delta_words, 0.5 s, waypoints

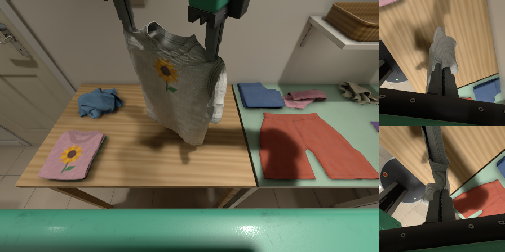R 46 164 314, 0 100 8, 54 -7 84, 2. L -156 163 449, -1 100 10, 53 -8 84, 2. Base. Head 0 53. Camera 591, 0 80 60, 100 0 0

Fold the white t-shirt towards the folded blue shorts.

R right 14 near 7 tipaway 3 ccw 20 tipright 2 close 2 L left 15 up 1 near 72 tipaway 3 ccw 20 tipright 2 close 2 B500500500 E499500
